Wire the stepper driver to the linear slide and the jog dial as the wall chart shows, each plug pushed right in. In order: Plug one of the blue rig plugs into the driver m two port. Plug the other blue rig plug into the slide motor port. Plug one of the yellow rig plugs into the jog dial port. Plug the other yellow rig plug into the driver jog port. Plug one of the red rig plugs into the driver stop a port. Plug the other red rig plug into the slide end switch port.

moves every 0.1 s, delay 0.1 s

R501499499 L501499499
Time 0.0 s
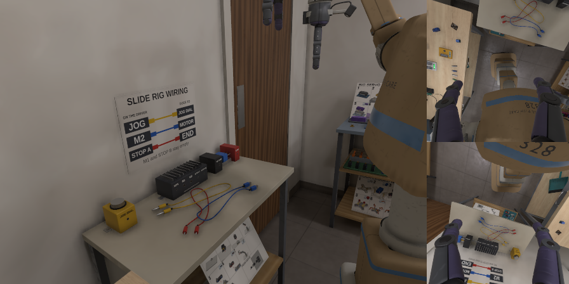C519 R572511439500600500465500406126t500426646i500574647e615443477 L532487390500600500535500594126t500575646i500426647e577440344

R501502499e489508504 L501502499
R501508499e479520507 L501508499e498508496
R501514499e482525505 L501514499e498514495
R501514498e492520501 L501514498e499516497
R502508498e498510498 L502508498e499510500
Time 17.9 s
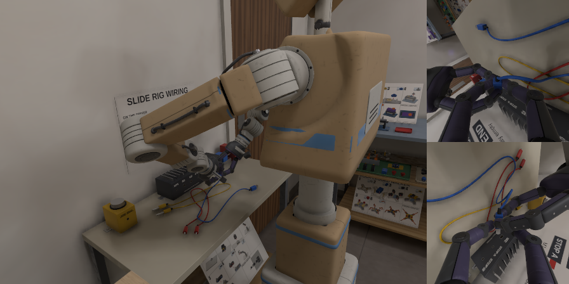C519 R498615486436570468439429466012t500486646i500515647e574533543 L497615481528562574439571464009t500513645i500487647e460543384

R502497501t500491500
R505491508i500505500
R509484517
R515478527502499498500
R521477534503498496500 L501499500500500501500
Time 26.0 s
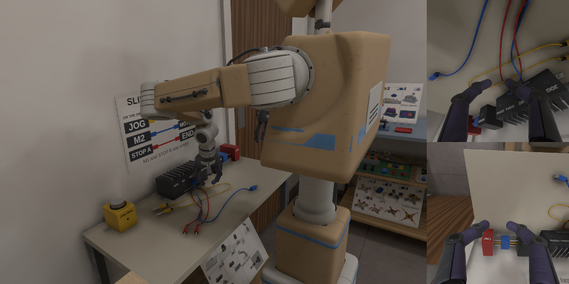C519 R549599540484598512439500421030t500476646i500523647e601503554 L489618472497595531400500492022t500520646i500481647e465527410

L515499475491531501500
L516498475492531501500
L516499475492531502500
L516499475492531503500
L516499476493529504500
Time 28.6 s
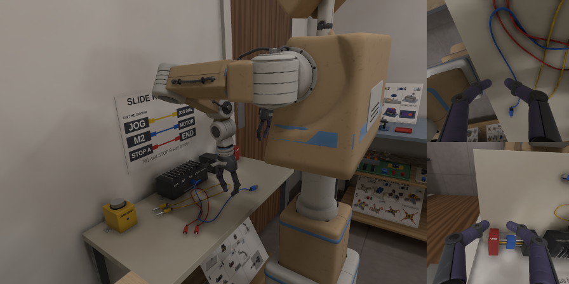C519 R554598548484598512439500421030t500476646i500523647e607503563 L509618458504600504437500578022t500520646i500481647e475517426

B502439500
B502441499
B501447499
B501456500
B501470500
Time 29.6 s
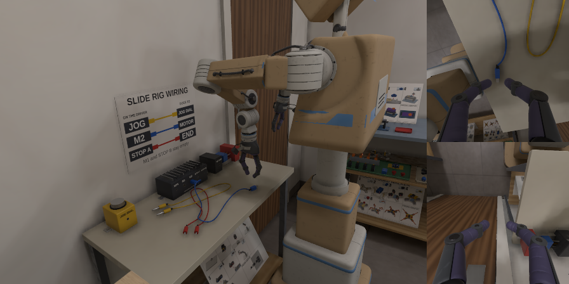C519 R576598579484598512439500421030t500476646i500523647e628503593 L531618489504600503437500578022t500520646i500481647e497517456

hold
hold
hold
L504509501
L508521504500501500500
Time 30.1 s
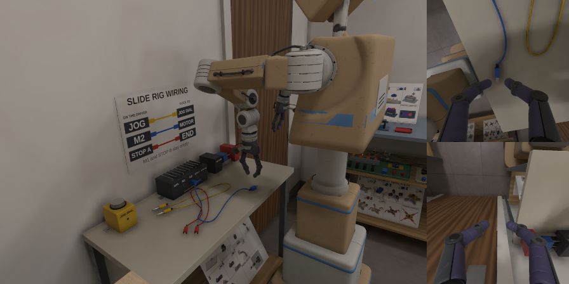C519 R577599579484598512439500421030t500476646i500523647e628503593 L531618490504600503437500578022t500520646i500481647e497517456

L509530505500502500500
L508532504t500494500i500505500
L505526501
L502518499t500494500i500505500
L500510498t500494500i500505500
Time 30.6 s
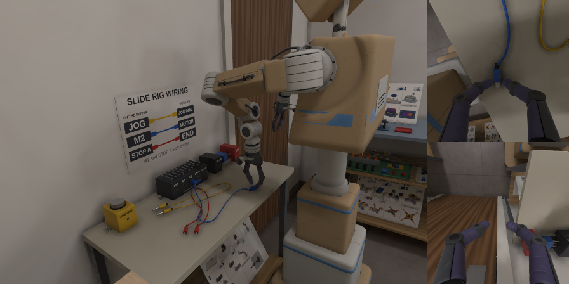C519 R577599579484598512439500421030t500476646i500523647e628503593 L535632492504600503439501579015t500516646i500484647e502528460

Lt500494500i500505500
Lt500497499i500506498
Lt500491495i500515493
Lt500486492i500523488
Lt500484492i500523488
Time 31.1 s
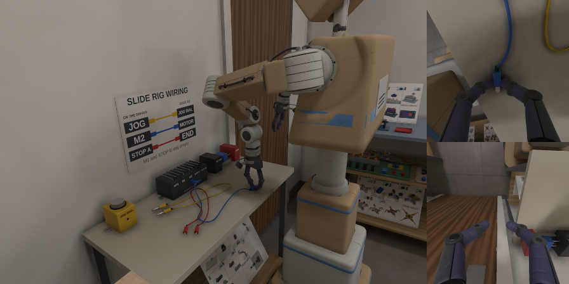C519 R577599579484598512439500421030t500476646i500523647e628503593 L535635492504600503439500579008t500512646i500487646e502530460

Li500523489
L500498498
L500491498
L500483499
L500475499
L500469499
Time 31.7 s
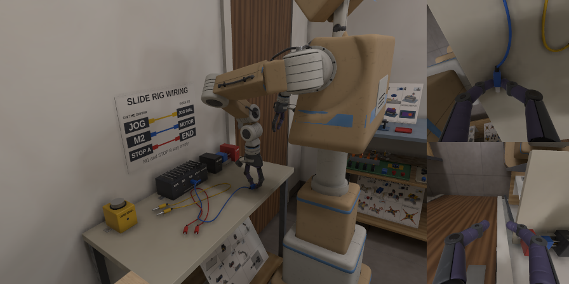C519 R577599579484598512439500421030t500476646i500523647e628503593 L535632492504600503439500579007t500511645i500488646e502528460

L501468498
L501471499
L500482499e499486500
Le501492502
hold
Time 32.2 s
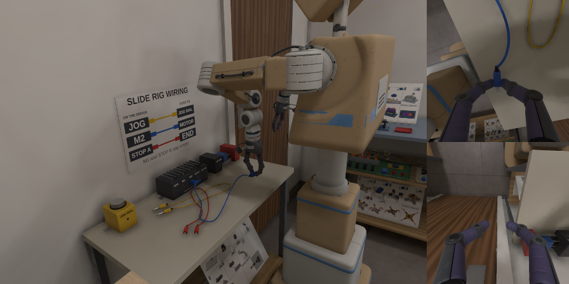C519 R577599579484598512439500421030t500476646i500523647e628503593 L535619492504600503439500579007t500511645i500488646e499519459

hold
hold
hold
hold
L500498500499496499500t500479489i500531482
L499498503498491498500t500477488i500533481
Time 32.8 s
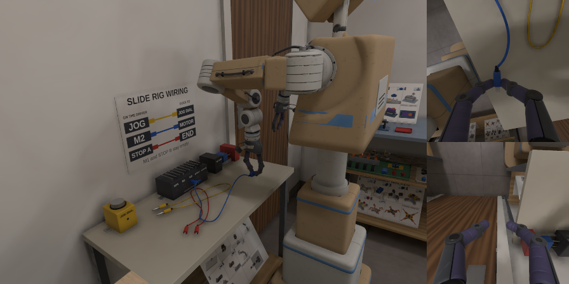C519 R577599579484598512439500421030t500476646i500523647e628503593 L535619492504600503439500579007t500511645i500488646e500518460

L497498505497486497500i500533480
L497498507496483496500
L496498507495481495500
L496498507496481494500
L496498507497481494500
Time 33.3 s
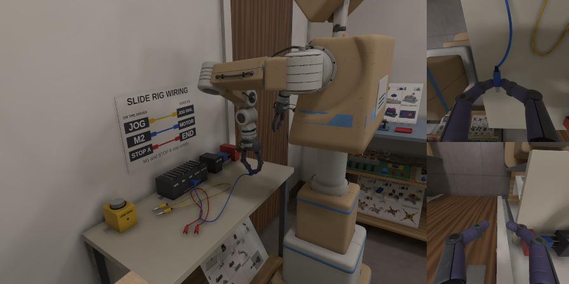C519 R577599579484598512439500421030t500476646i500523647e628503593 L534618495510599498422509561006t500511645i500488646e500519459

L496498507497481494500
L496498507497481494500
L496497507498481494500
L496498506498481494500
L497498506499481493500
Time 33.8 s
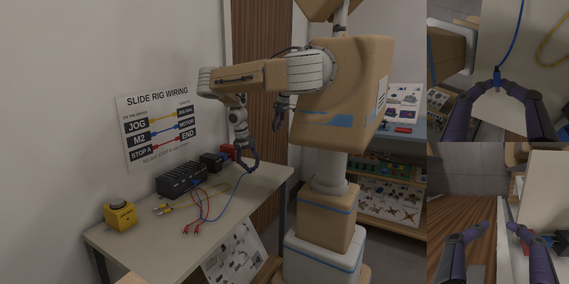C519 R577599579484598512439500421030t500476646i500523647e628503593 L531618500522598498407521530006t500511645i500488646e498523457

L496498506499481493500
L496498507500481493500
L496498507500481493500
L496498506500481493500
L497497506501481493500
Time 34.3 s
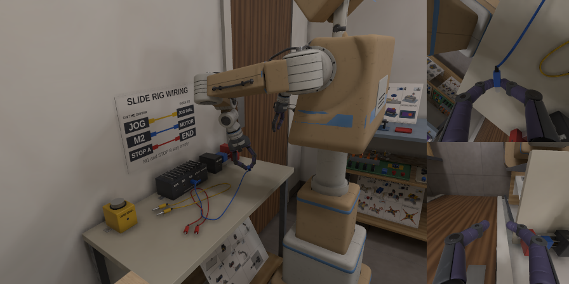C519 R577599579484598512439500421030t500476646i500523647e629503593 L530617504533594506406533497006t500511645i500488646e495527452

R500499497500500501500i500499500 L497498506502481494500
R494499490498498504500t500504499i500494498 L496498506502481494500
R488500482496496507500t500499500i500499500 L497498505502481493500
R482501474493495510500t500500501 L497498505503482493500
R477502468491494513500t500499501 L497498505503481494500
